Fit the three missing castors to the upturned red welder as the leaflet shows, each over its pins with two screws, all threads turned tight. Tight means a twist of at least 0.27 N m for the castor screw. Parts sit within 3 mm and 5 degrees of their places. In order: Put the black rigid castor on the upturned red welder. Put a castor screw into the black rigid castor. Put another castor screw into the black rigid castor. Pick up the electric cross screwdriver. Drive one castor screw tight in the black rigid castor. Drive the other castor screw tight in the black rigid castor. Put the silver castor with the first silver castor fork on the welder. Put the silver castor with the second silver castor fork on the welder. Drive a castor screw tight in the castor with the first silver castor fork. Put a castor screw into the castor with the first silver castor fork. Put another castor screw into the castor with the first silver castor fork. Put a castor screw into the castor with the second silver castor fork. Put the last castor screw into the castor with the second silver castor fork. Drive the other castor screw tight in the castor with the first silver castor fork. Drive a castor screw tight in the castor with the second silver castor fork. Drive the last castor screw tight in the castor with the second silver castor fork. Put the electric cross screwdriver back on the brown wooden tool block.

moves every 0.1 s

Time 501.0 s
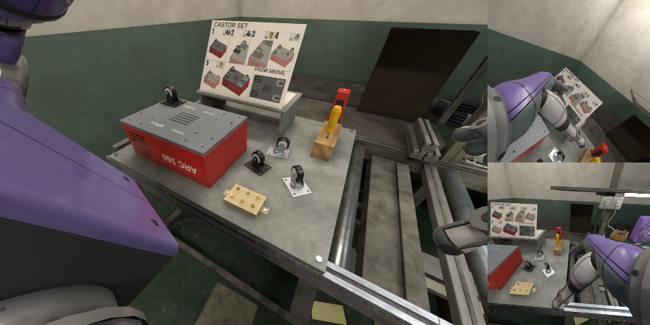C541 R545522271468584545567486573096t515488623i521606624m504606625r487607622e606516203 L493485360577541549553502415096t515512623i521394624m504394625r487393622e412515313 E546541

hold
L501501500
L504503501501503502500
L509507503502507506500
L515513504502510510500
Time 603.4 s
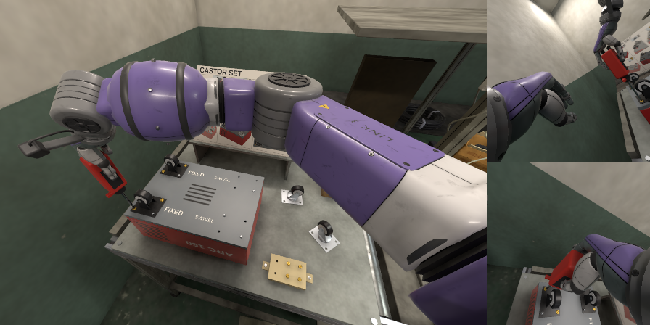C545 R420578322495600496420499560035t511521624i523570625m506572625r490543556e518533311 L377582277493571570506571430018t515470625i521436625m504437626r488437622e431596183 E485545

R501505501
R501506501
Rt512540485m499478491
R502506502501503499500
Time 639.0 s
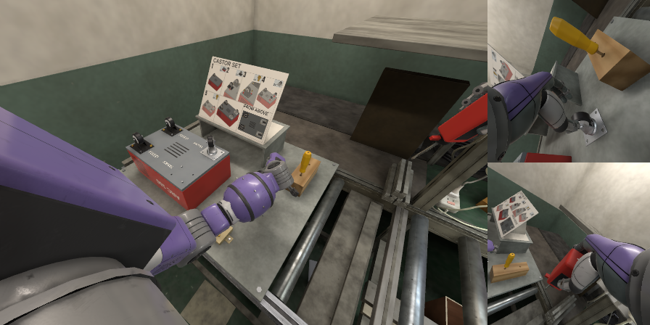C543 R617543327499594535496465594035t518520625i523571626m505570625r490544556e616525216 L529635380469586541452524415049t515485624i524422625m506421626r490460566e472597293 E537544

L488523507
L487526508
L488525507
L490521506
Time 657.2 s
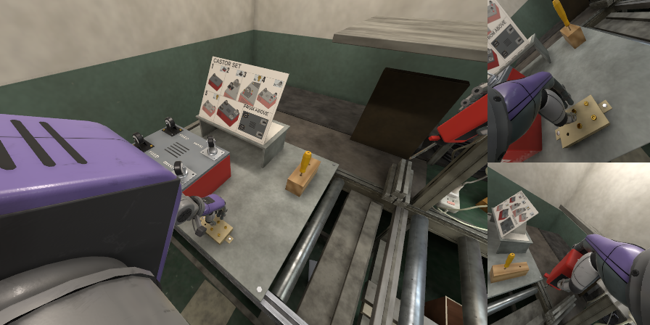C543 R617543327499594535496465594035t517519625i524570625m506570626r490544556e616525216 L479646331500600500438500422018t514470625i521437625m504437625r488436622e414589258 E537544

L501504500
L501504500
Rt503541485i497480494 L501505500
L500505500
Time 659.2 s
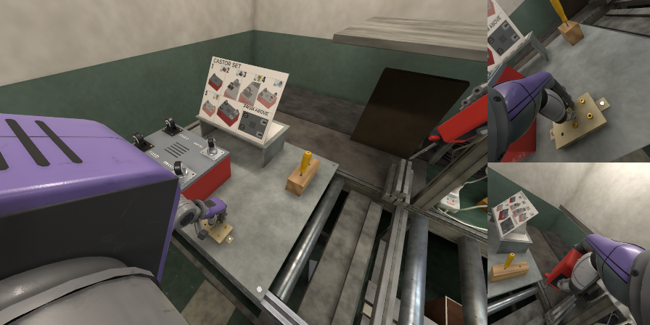C543 R617543327499594535496465594035t518520625i523571625m506569626r490544556e616525216 L480651331500600500438500422007t515464625i521443626m504441625r488442622e415591258 E537544

Lt500495500i500506500m500505500r500505500
Lt500497499i500506499m500502500r500505500
Lt500495498i500502499r500505500
Lt500494498m500501499
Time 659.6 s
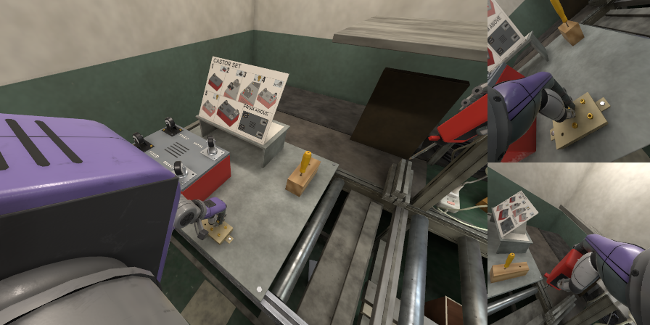C543 R617543327499594535496465594035t518520625i523571625m506569626r490544556e616525216 L480651331500600500438500422002t515462625i521447626m504443626r488448622e415591258 E537544

L500501500t500493498i500501499m500503498r500504500
Li500503499
L500501500t500495499m501504499
hold
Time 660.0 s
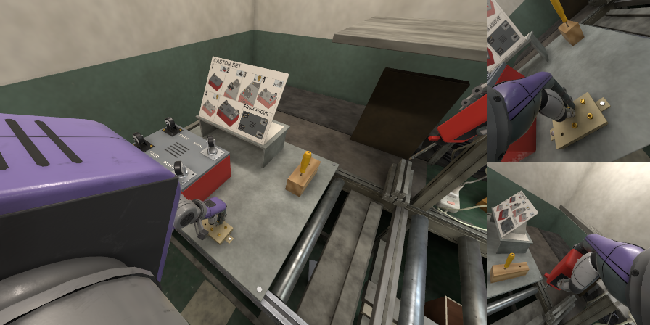C543 R617543327499594535496465594035t518520625i523571625m506569626r490544556e616525216 L480651332500600501438501422001t515461625i522447625m504443626r488451622e415591258 E537544

hold
hold
hold
L500492500
L500484501
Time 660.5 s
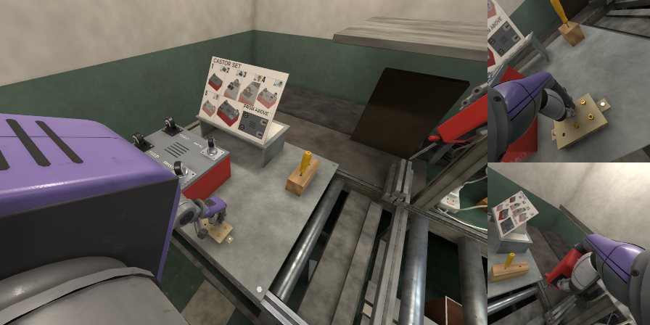C543 R617543327499594535496465594035t518520625i523571625m506569626r490544556e616525216 L480649332500600500438500422001t515461625i522448625m504442626r488452622e415590258 E537544

L500475507
L501469514500502500500
L502467526500504500500i499501500m500504498
L503468535500504500500
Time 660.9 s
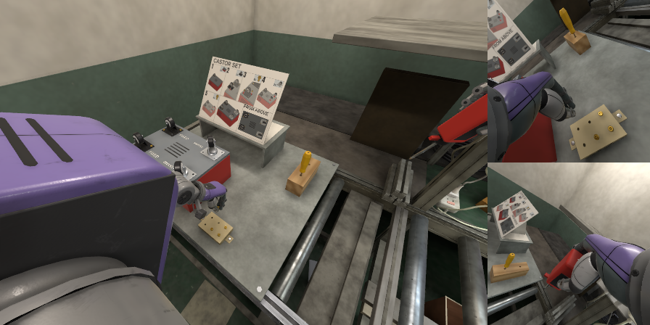C543 R617543327499594535496465594035t518520625i523571625m506569626r490544556e616525216 L480636340500600501435501424001t515461625i521447626m504443626r488452622e412587266 E537544

L503469538499505500500
L503468539499505500500
L503468539500505500500
L503467540500505500500
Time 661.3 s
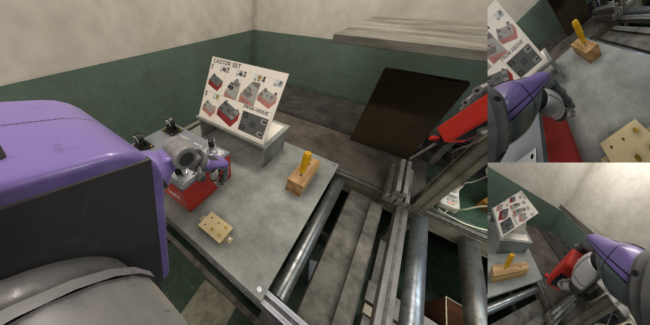C543 R617543327499594535496465594035t518520625i523571625m506569626r490544556e616525216 L482622357500600500429500430001t515461625i521447626m504443626r488452622e413581285 E537544

L503468539500505500500
Rt502540485i499480494m499480491 L503469538500505500500
L503468539501505500500
L503468539501505500500
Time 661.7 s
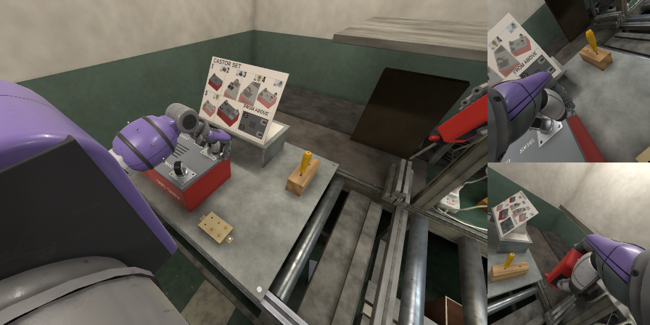C543 R617543327499594535496465594035t518519625i525570625m506569626r490544556e616525216 L483608374499600500424500435001t515461625i521447626m504443626r488452622e418573302 E537544

L503469538500505500500
L503472538500504500500
L502493529500503500500
L501514520501503500500
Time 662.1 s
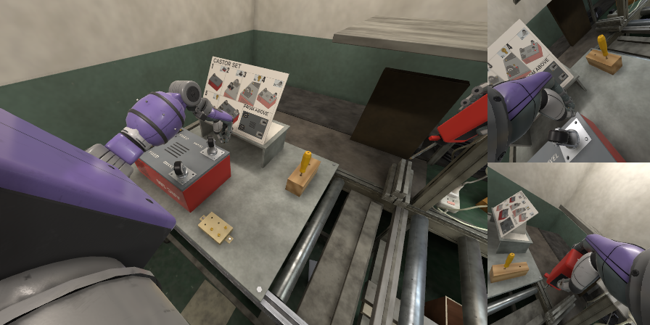C543 R617543327499594535496465594035t518519625i525570625m506569626r490544556e616525216 L485601389499600499420499440001t515461625i521447626m504443626r488452622e427567314 E537544

L499527511
L496528505
L494525502
L493518503
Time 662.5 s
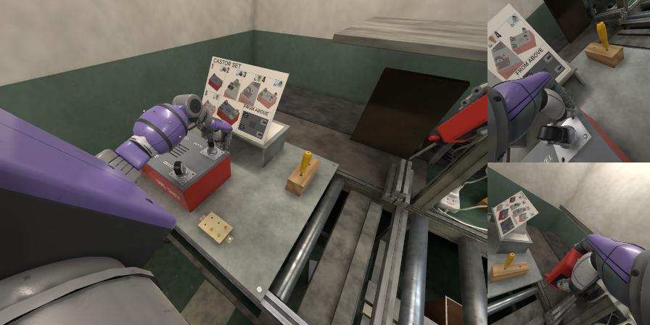C543 R617543327499594535496465594035t518519625i525570625m506569626r490544556e616525216 L483612391499600500419499441001t515461625i521447626m504443626r488452622e431570313 E537544

L496510502
hold
hold
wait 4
L499500500
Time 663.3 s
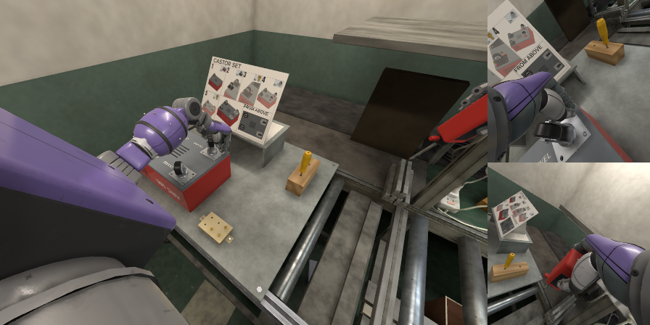C543 R617543327499594535496465594035t518519625i525570625m506569626r490544556e616525216 L482614392499600500419500441001t515461625i521447626m504443626r488452622e431571313 E537544

L498501501
L497502502
L497502503
L498502502
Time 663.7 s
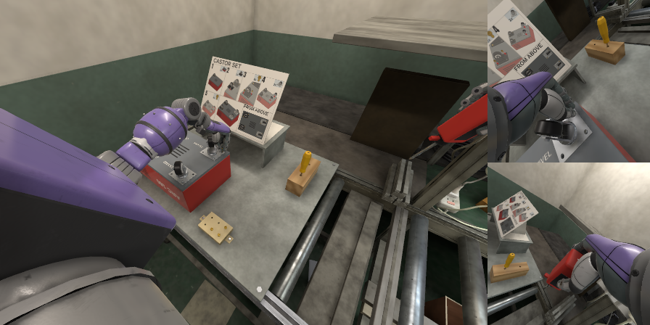C543 R617543327499594535496465594035t518519625i525570625m506569626r490544556e616525216 L481615393499600500419500441001t515461625i521447626m504443626r488452622e431571313 E537544

L499503501
L499503500
L500502500
L500501500
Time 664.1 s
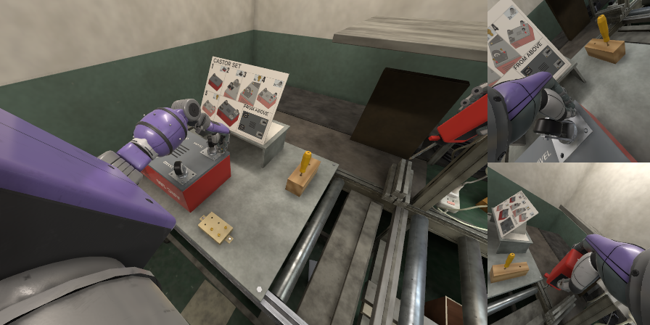C543 R617543327499594535496465594035t518519625i525570625m506569626r490544556e616525216 L481616393499600500419500441001t515461625i521447626m504443626r488452622e431571313 E537544

L500501500
L500501500
L500502500
hold
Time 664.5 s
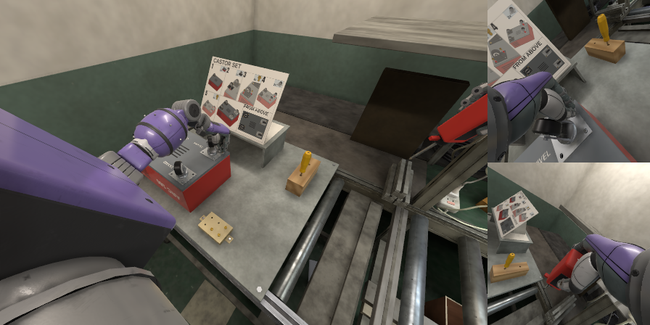C543 R617543327499594535496465594035t518519625i525570625m506569626r490544556e616525216 L481616393499600500419500441001t515461625i521447626m504443626r488452622e432571313 E537544

L500501499
L500501499
L500502500
L500503500
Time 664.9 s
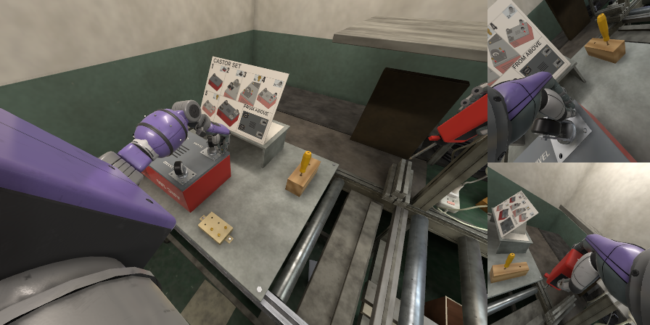C543 R617543327499594535496465594035t518519625i525570625m506569626r490544556e616525216 L481617393499600500419500441001t515461625i521447626m504443626r488452622e432572313 E537544

L500500500t499495498m500505498
hold
hold
hold
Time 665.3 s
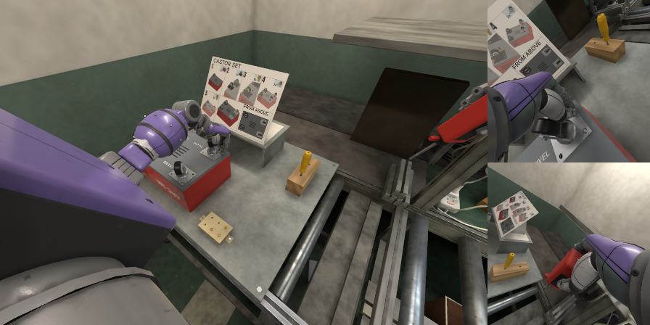C543 R617543327499594535496465594035t518519625i525570625m506569626r490544556e616525216 L481617393499600500419500441001t515461625i521447626m504443625r488452622e432572313 E537544

hold
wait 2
L500499500
hold
Rt503541485i497480494 L500499499
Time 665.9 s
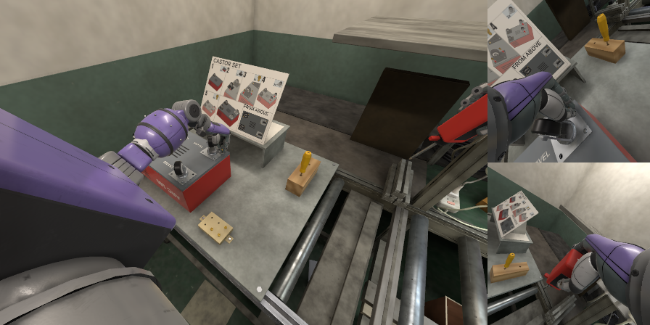C543 R617543327499594535496465594035t518519625i525570625m506569626r490544556e616525216 L481616393499600500419500441001t515461625i521447626m504443626r488452622e432572313 E537544

hold
L500500499
L500501499
L500502500
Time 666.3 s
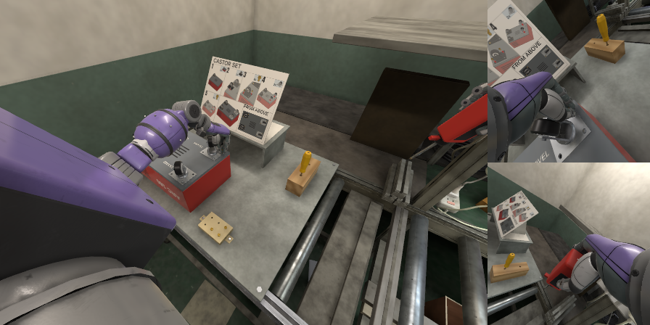C543 R617543327499594535496465594035t519519625i524571625m506569625r490544556e616525216 L481617392499600500419500441001t515461625i521447626m504443626r488452622e431572313 E537544

L500503500
hold
L500500500i500502499m501503499
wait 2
L500499500
hold
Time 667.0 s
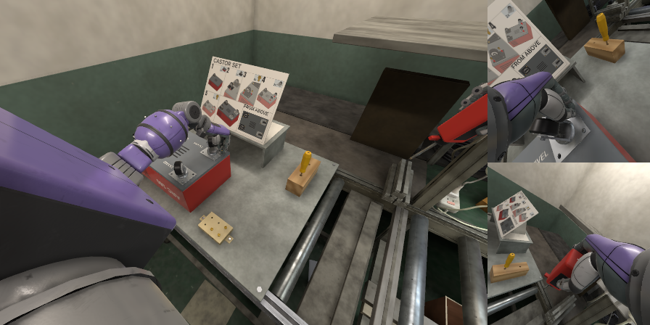C543 R617543327499594535496465594035t519519625i524571625m506569625r490544556e616525216 L481617393499600500419500441002t516462625i521449625m504443626r488452622e431572313 E537544

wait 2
Lt499498499m500502499
Lt500501500i500499500m500499500
Lt500501500r500499500
Lt500501500i500498500m500498500r500498500
Lt500502500i500497500m500498500r500497500
Lt500504500i500495500m500496500r500495500
Lt500506500i500491501m500495500r500489500
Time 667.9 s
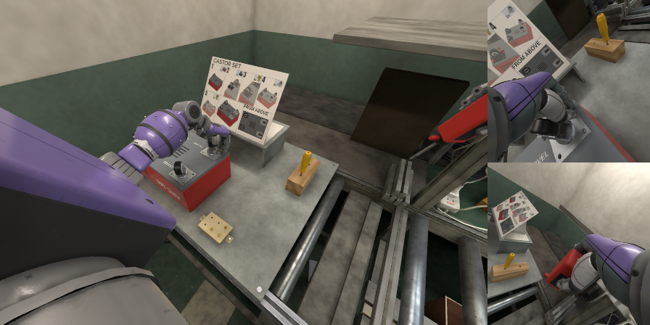C543 R617543327499594535496465594035t519519625i524571625m506569625r490544556e616525216 L481617393499600500419500441008t516465625i521445625m504440626r488448622e431572313 E537544

Lr500492499
Rt501541485m500481491 Lm500499499r500491500
Lt499501500i500498500
hold
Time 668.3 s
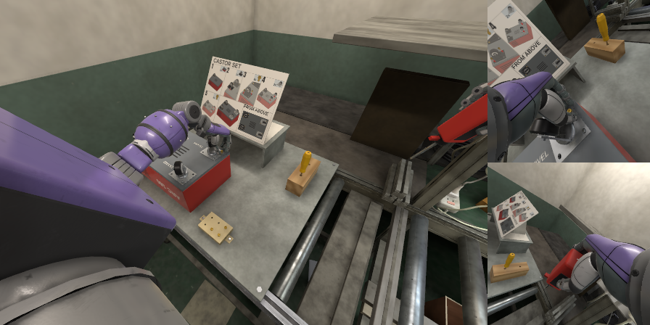C543 R617543327499594535496465594035t519519625i524570625m507569625r490544556e616525216 L481617393499600500419500441017t516470625i521438626m504437625r488437622e431572313 E537544

hold
L501494499
L502485499
L504475498
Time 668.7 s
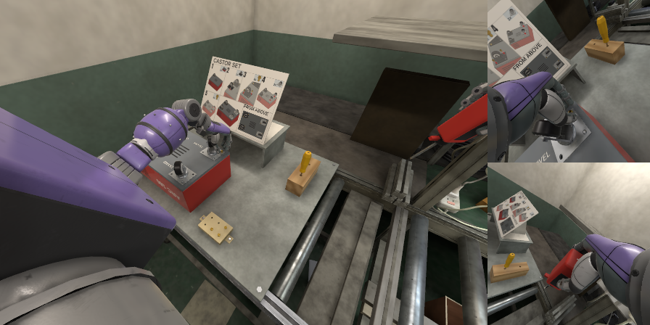C543 R617543327499594535496465594035t518519625i524570625m507569625r490544556e616525216 L482614392499600500419500441018t515470625i521437625m504437625r488436622e431571313 E537544

L508468496
L508462494
L503460492499499499500
L501475480499498499500
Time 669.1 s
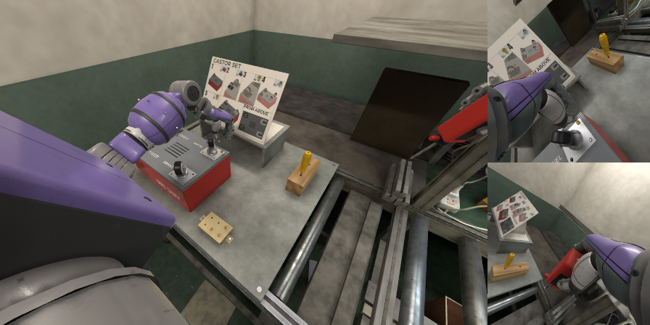C543 R617543327499594535496465594035t518519625i524570625m507569625r490544556e616525216 L484598390500600500420500440018t515470625i521437625m504437625r488436622e428566315 E537544

L501500464500496500500
L502514454500495500500
L502517453499495500500
L502519455499496500500
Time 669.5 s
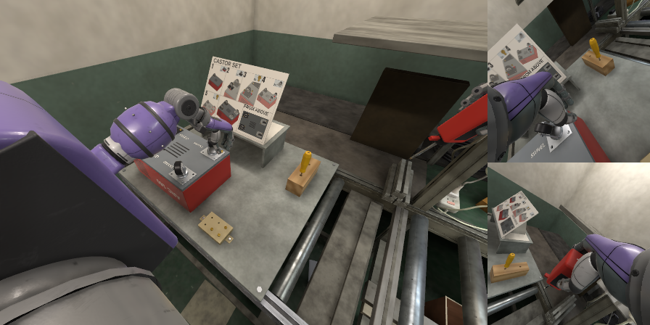C543 R617543327498594535496465594035t518519625i524570625m507569625r490544556e616525216 L485601372500600500424500435018t515470625i521437625m504437625r488436622e417569304 E537544

L502522456499496499500e485516469
L502525457499495499500e490520467
L502528457500495500500
L502529460500495500500
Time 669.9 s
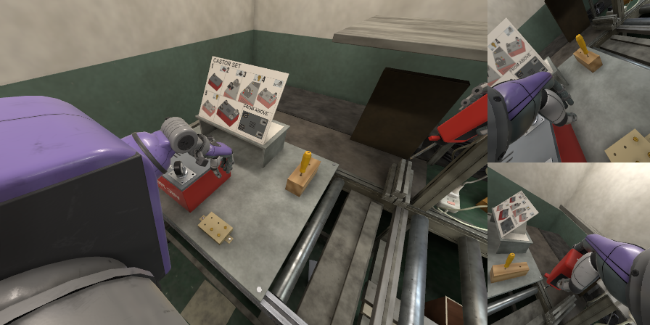C543 R617543327499594535496465594035t518519625i524570625m507569625r490544556e616525216 L486612353500600500429500430018t515470625i521437625m504437625r488436622e411576290 E537544

L501532462499495500500
L501532463499495500500
L502533464500496500500
L502533466500496501500
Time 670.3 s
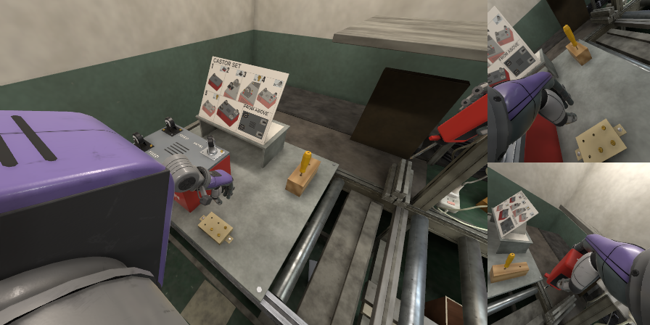C543 R617543327499594535496465594035t518519625i524570625m507569625r490544556e616525216 L486626336501600500435500424018t515470625i521437625m504437625r488436622e410584273 E537544

L502532469500496500500
L501531477500497500500
L500530486
L500526494
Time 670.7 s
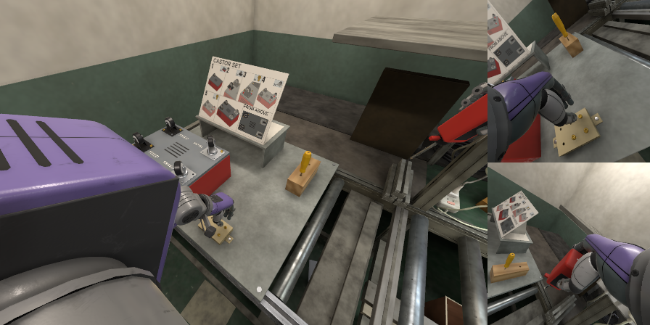C543 R617543327499594535496465594035t518519625i524570625m507569625r490544556e616525216 L487640326500600500438500422018t515470625i521437625m504437625r488436622e413588261 E537544

L500521498
L500513500
L500505500
hold
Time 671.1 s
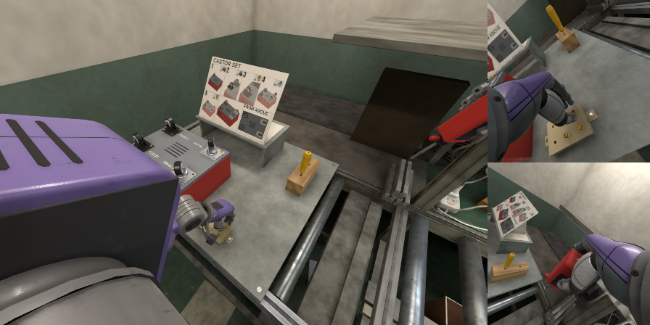C543 R617543327499594535496465594035t518519625i524570625m507569625r490544556e616525216 L487646326500600500438500422018t515470625i521437625m504437625r488436622e414590259 E537544

L500500500
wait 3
L500500500
L500502500
L500504500
L500505501
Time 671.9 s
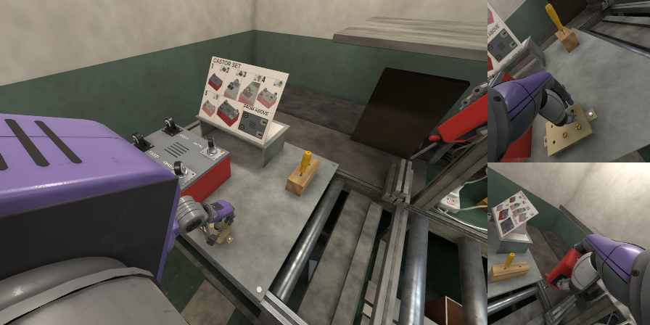C543 R617543327499594535496465594035t518519625i524570625m507569625r490544556e616525216 L487647326500600500438500422018t515470625i521437625m504437625r488436622e414590259 E537544

L500505501
L499505500
L499505499
L500505499
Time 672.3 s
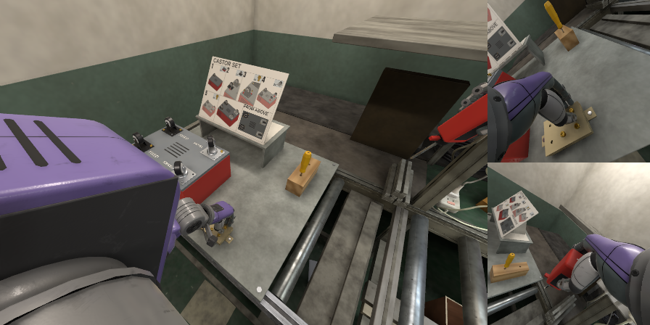C543 R617543327499594535496465594035t518519625i524570625m507569625r490544556e616525216 L486649326500600500438500422018t515470625i521437625m504437625r488436622e415590259 E537544

L500504500
L500504500
L500505500
L500505500
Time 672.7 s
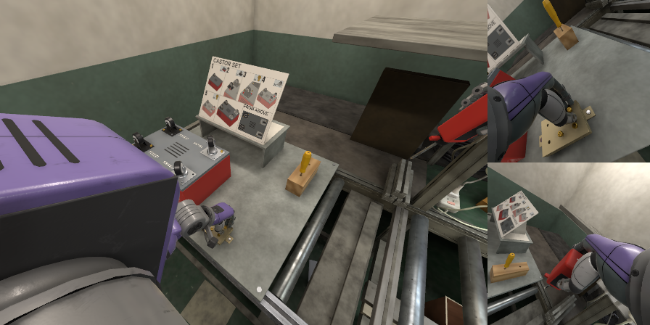C543 R617543327499594535496465594035t518519625i524570625m507569625r490544556e616525216 L487651326500600500438500422019t515471625i521437625m504437625r488436622e415591259 E537544

L500505500
Rt503541484 L499500500t500499499
Lt501498499
L500500500
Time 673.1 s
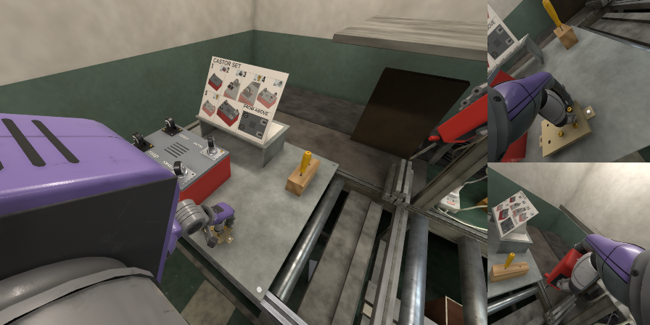C543 R617543327499594535496465594035t519519625i524570625m507569625r490544556e616525216 L487651326500600500438500422017t515469624i521437625m504437625r488436622e415591259 E537544

hold
hold
hold
Lt500497500i500505500m500504500r500505500
hold
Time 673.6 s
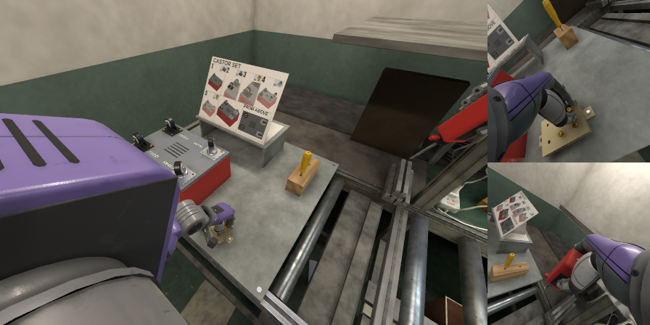C543 R617543327499594535496465594035t519519625i524570625m507569625r490544556e616525216 L487651326500600500438500422015t515468624i521438626m504438625r488437622e415591259 E537544

Li500506500m500504501r500506500
Lt500497500i500506500m500505500r500506500
Li500506500m500505500r500506500
Lt500497501i500506500m500506500r500506500
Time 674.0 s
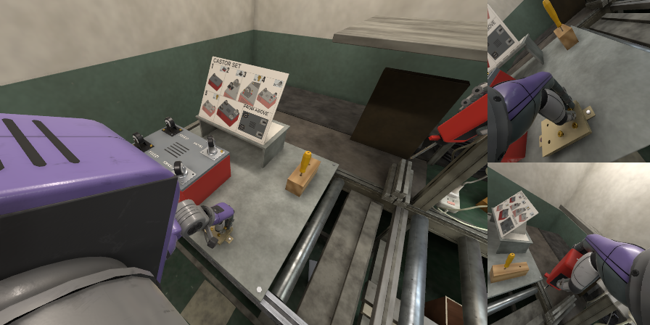C543 R617543327499594535496465594035t519519625i524570625m507569625r490544556e616525216 L487651326500600500438500422005t516465624i521446626m504444626r488445622e415591259 E537544

Lt499500500i500502499m500501499r500506500
L500501500t500496499i500502499
Li500501498
Lt501493499i500501500m500504500r500503499
